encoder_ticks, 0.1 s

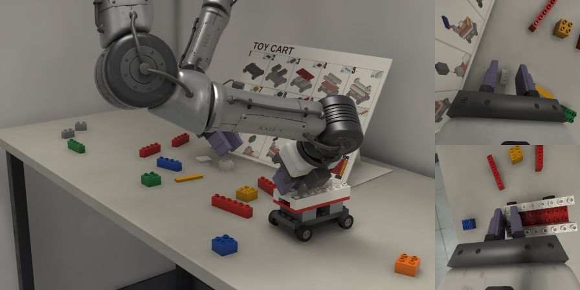R joints 5 15 -34 81 56 -91 71, 289 -81 98, -48 47 -74, 70 72 0, 14. L joints 2 50 -98 99 -59 -53 -68, 119 232 58, 62 -25 -74, -38 -93 0, 36. Torso joints 589. Base. Camera 404 -1137 488, -21 93 -29, 97 22 0
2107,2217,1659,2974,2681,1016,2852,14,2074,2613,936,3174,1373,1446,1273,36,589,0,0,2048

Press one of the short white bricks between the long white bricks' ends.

2107,2217,1659,2975,2680,1016,2853,0,2074,2613,936,3174,1373,1446,1273,36,589,0,0,2048
